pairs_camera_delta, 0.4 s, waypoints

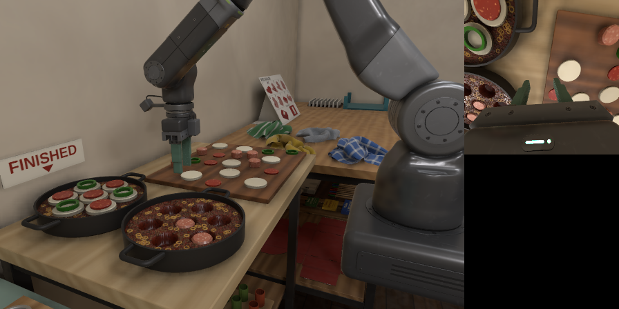R -122 25 776, 1 96 28, 22 -28 93, 49. Base. Camera 320, -1 -96 -29

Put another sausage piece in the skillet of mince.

position x=-39 y=-36 z=+141 rotation rx=+0.3 ry=+0.0 rz=+0.1 | base forward=+0 left=+0 turn_left=+0.0
